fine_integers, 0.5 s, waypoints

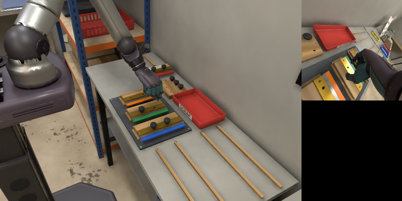R 466 12 931, 0 0 -100, 47 -88 0, 22, tips 15 21 124, 15 73 125, 6 43 74, -10 40 66, -21 39 59. Base. Camera 76 -731 1552, 36 71 -61, 89 -46 0
46565,1245,93096,-30477,-7621,73,2185,1515,2098,12415,1532,7269,12505,581,4297,7428,-985,4018,6595,-2101,3868,5920,0,0,0

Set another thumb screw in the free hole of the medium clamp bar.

57998,5102,93113,-25885,-17778,-48,2223,1518,2085,12416,1518,7247,12502,570,4306,7448,-991,4014,6605,-2070,3873,5923,-29,2,-1
